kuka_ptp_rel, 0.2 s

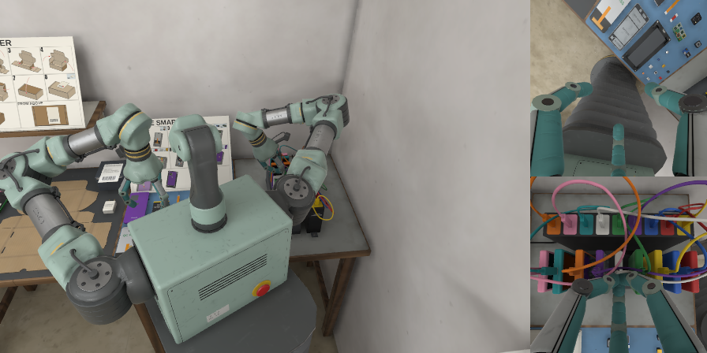R joints 107 60 -119 115 -141 130 62, 378 -434 188, -23 -44 -87, -58 78 -25, 0, tips 0 -5 146, 5 3 147, -5 3 147. L joints 96 16 -63 125 -122 140 18, 318 41 339, 0 0 -100, 74 -67 0, 81, tips 0 48 146, 42 -24 146, -42 -25 147. Torso joints 419. Base. Camera -401 162 1002, 62 -43 -66, -55 -83 2

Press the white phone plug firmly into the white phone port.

R: PTP_REL {A1 -0.39, A2 0.43, A3 -0.12, A4 -0.04, A5 -0.25, A6 -0.49, A7 0.00}
R: GRIP(54.5)
R: SET_thumb({thumb_x 0.0, thumb_y -1.7, thumb_z 2.3})
R: SET_index({index_x 1.7, index_y 1.0, index_z 3.2})
R: SET_middle({middle_x -1.3, middle_y 0.6, middle_z 3.4})
L: PTP_REL {A1 0.03, A2 -0.09, A3 -0.08, A4 -0.14, A5 -0.04, A6 -0.02, A7 -0.05}
L: GRIP(81.3)
